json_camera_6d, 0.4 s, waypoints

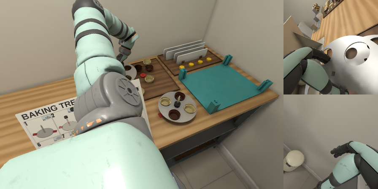R 580 461 -117, 3 65 76, 92 -31 23, 81, tips 13 -10 103, 18 89 104, 3 90 105. L -130 -121 747, 1 66 75, 66 -57 49, 71, tips 13 2 104, 17 -81 105, 4 -82 105. Base. Head 67 48. Camera 612, -2 -66 -75
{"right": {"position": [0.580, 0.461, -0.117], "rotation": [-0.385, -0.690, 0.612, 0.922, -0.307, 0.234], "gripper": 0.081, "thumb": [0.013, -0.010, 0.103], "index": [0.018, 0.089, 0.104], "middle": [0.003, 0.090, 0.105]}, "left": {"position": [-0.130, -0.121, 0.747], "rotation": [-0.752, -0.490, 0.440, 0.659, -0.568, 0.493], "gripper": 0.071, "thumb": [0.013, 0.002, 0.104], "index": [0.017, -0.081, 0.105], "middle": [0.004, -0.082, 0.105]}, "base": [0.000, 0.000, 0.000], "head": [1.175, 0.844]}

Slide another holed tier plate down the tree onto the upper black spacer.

{"right": {"position": [0.581, 0.460, -0.117], "rotation": [-0.386, -0.691, 0.611, 0.922, -0.307, 0.235], "gripper": 0.081, "thumb": [0.013, -0.010, 0.103], "index": [0.018, 0.089, 0.104], "middle": [0.003, 0.090, 0.105]}, "left": {"position": [-0.012, -0.108, 0.702], "rotation": [-0.415, -0.680, 0.604, 0.910, -0.314, 0.271], "gripper": 0.057, "thumb": [0.014, -0.016, 0.105], "index": [0.018, -0.068, 0.106], "middle": [0.003, -0.076, 0.105]}, "base": [0.000, 0.000, 0.000], "head": [1.174, 0.844]}
